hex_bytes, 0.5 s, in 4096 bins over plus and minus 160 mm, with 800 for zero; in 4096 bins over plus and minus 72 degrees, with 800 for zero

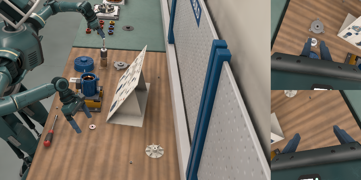R -171 1027 1191, 48 86 -15, -31 0 -95, 100. L -147 983 1980, 50 86 8, 15 0 -99, 26. Base. Camera 1211, 3 57 82, 100 -6 0

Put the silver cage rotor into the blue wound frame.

8008008008008008001697BC7ED934800800800C3C800800800
